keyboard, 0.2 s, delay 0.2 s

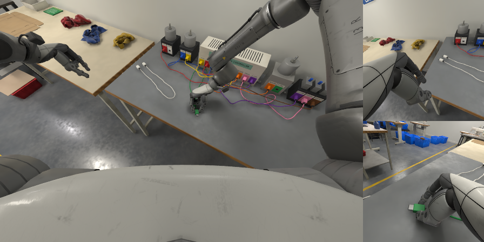R 80 553 358, -6 91 -42, -99 1 16, 5, tips 16 33 134, 22 60 135, 7 47 69, -11 45 62. L -389 340 410, 33 94 9, 26 0 -97, 11, tips 15 -31 135, 17 -70 136, 7 -47 81, -11 -43 72. Base. Head 0 62. Camera 1389, 0 88 47, 100 0 0

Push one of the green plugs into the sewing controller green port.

R> r27 s1 x5 thumb -2 -13 5 index -3 12 7 ring 0 2 -1 L> r1 s1
